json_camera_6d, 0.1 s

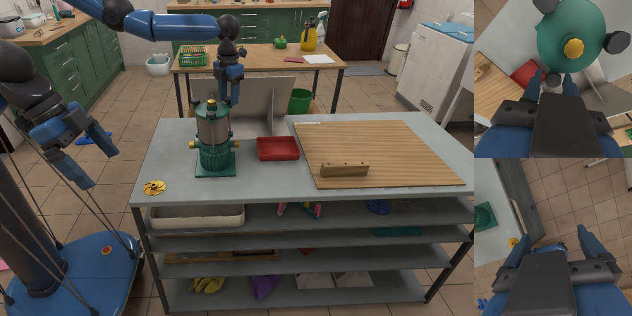R -278 16 580, 44 75 49, -11 59 -80, 94. L -27 -202 983, 0 80 60, -73 -40 55, 43. Base. Camera 682, -1 -80 -59
{"right": {"position": [-0.278, 0.016, 0.580], "rotation": [0.890, -0.295, -0.347, -0.114, 0.593, -0.797], "gripper": 0.094}, "left": {"position": [-0.027, -0.202, 0.983], "rotation": [-0.683, 0.437, -0.585, -0.730, -0.404, 0.551], "gripper": 0.043}, "base": [0.000, 0.000, 0.000]}

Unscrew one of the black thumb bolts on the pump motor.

{"right": {"position": [-0.278, 0.015, 0.580], "rotation": [0.890, -0.295, -0.347, -0.114, 0.593, -0.797], "gripper": 0.094}, "left": {"position": [-0.027, -0.202, 0.983], "rotation": [-0.900, 0.264, -0.348, -0.437, -0.535, 0.723], "gripper": 0.043}, "base": [0.000, 0.000, 0.000]}
